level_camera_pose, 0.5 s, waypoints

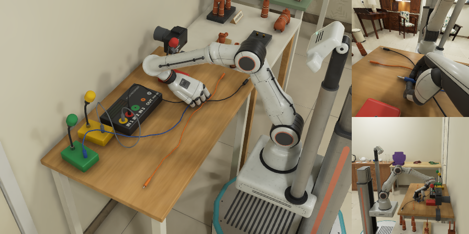R 96 1268 1485, 26 87 43, 86 0 -52, 4, tips 26 47 154, 25 83 156, 9 61 105, -14 57 94, -30 56 84. Base. Camera 1266, 0 69 73, 100 0 0
R524817621526587543586500448004t500500500i500500500m500500500r500500500l500500500 B500500500

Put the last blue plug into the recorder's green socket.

R524818621526587542586500448000t499506497i501492497m500500497r500500497l500500498
